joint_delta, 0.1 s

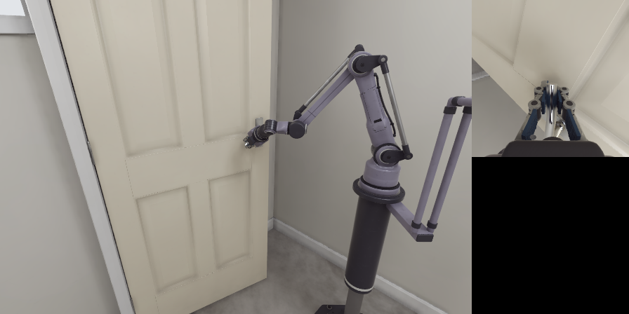R joints 16 23 141 -48 55 -48, 480 -283 973, 39 -74 -55, 55 -29 78, 10. Camera 467 841 1382, 6 -92 -39, -100 -5 -3

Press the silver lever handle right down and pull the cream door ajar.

R429435497473547665490
